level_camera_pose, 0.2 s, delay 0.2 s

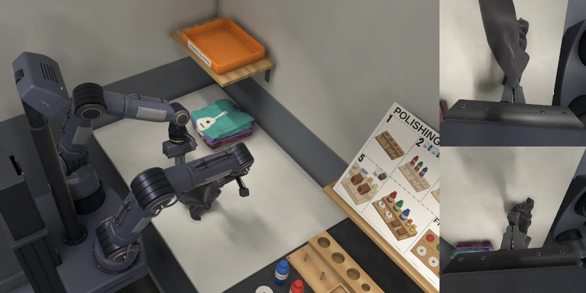R 35 1238 1029, -24 93 29, -82 -3 -57, 2. L -107 1311 1163, 3 97 -23, -84 -10 -53, 2. Base. Camera 1404, 2 72 70, 100 -3 0
R509810507476593529418497443002 L473828541503597477416490447002 B500500500

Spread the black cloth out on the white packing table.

R518820513472592526419492442005 L479834544497596473416483448005
